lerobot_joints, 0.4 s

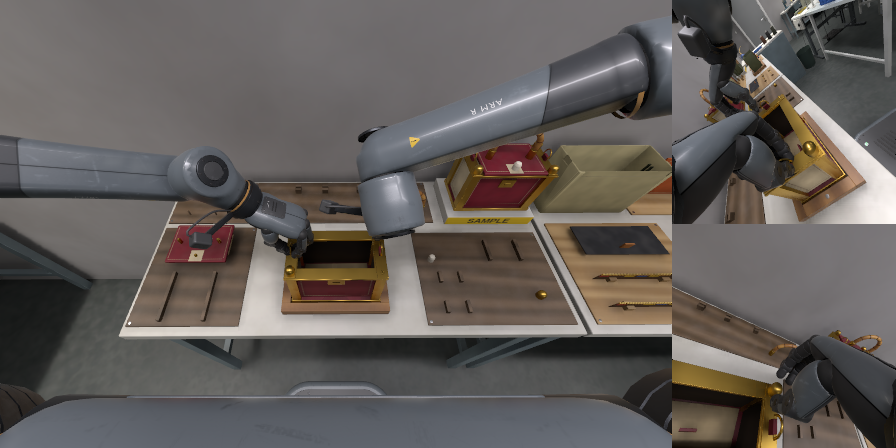R joints 106 56 -108 126 -119 74 -61, 440 -91 940, 0 0 -100, 94 -35 0, 24, tips 17 27 123, 25 67 124, 6 67 125, -13 40 66. L joints 90 79 -114 120 -49 30 112, 393 87 927, 0 0 -100, 0 100 0, 0, tips 17 -37 123, 24 -53 124, 6 -53 124, -14 -43 56. Torso joints 661. Base. Head 0 55. Camera 121 0 1405, 57 0 -82, 0 -100 0
{"right_j1.pos": 106.5, "right_j2.pos": 55.7, "right_j3.pos": -107.5, "right_j4.pos": 125.7, "right_j5.pos": -119.0, "right_j6.pos": 74.2, "right_j7.pos": -60.8, "right_grip.pos": 25, "right_thumb_x.pos": 16.7, "right_thumb_y.pos": 26.6, "right_thumb_z.pos": 123.4, "right_index_x.pos": 25.3, "right_index_y.pos": 67.0, "right_index_z.pos": 124.3, "right_middle_x.pos": 5.6, "right_middle_y.pos": 67.5, "right_middle_z.pos": 124.9, "right_ring_x.pos": -13.1, "right_ring_y.pos": 40.4, "right_ring_z.pos": 65.8, "left_j1.pos": 90.0, "left_j2.pos": 78.7, "left_j3.pos": -114.0, "left_j4.pos": 119.8, "left_j5.pos": -49.0, "left_j6.pos": 29.5, "left_j7.pos": 112.3, "left_grip.pos": 0, "left_thumb_x.pos": 16.8, "left_thumb_y.pos": -37.5, "left_thumb_z.pos": 122.6, "left_index_x.pos": 24.0, "left_index_y.pos": -52.5, "left_index_z.pos": 123.7, "left_middle_x.pos": 5.6, "left_middle_y.pos": -53.3, "left_middle_z.pos": 124.2, "left_ring_x.pos": -13.6, "left_ring_y.pos": -43.2, "left_ring_z.pos": 56.0, "t1.pos": 661.2, "forward.pos": 0.0, "left.pos": 0.0, "turn_left.pos": 0.0, "pan.pos": 0.0, "tilt.pos": 55.0}

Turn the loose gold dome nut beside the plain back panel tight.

{"right_j1.pos": 110.8, "right_j2.pos": 70.8, "right_j3.pos": -118.2, "right_j4.pos": 128.9, "right_j5.pos": -124.3, "right_j6.pos": 38.1, "right_j7.pos": -105.3, "right_grip.pos": 25, "right_thumb_x.pos": 16.8, "right_thumb_y.pos": 26.4, "right_thumb_z.pos": 123.4, "right_index_x.pos": 25.3, "right_index_y.pos": 67.1, "right_index_z.pos": 124.2, "right_middle_x.pos": 5.6, "right_middle_y.pos": 68.2, "right_middle_z.pos": 125.0, "right_ring_x.pos": -13.2, "right_ring_y.pos": 40.5, "right_ring_z.pos": 66.3, "left_j1.pos": 89.5, "left_j2.pos": 78.2, "left_j3.pos": -114.2, "left_j4.pos": 119.3, "left_j5.pos": -49.0, "left_j6.pos": 29.2, "left_j7.pos": 112.1, "left_grip.pos": 0, "left_thumb_x.pos": 25.2, "left_thumb_y.pos": -75.5, "left_thumb_z.pos": 101.5, "left_index_x.pos": 22.0, "left_index_y.pos": -30.7, "left_index_z.pos": 111.8, "left_middle_x.pos": 5.6, "left_middle_y.pos": -34.7, "left_middle_z.pos": 113.9, "left_ring_x.pos": -13.5, "left_ring_y.pos": -43.2, "left_ring_z.pos": 56.0, "t1.pos": 661.2, "forward.pos": 0.0, "left.pos": 0.0, "turn_left.pos": 0.0, "pan.pos": 0.1, "tilt.pos": 55.0}
